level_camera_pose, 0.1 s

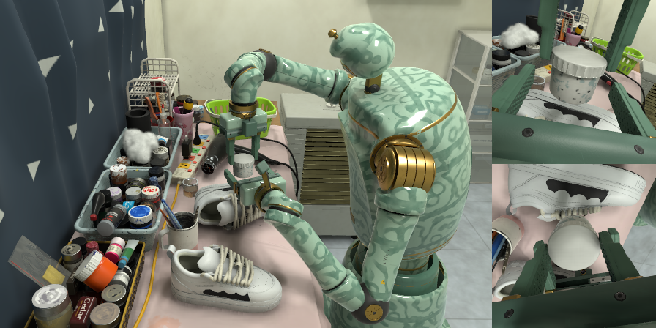R 5 549 1011, 1 100 -2, 89 0 45, 56. L 12 583 999, -41 2 91, 91 1 41, 86. Camera 770, 1 49 87, 100 -2 0
R501637503501600498589500545056 L503646500459502591591501541086

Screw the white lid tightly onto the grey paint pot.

R497637510501600498588500548046 L506645491459502591591502541092
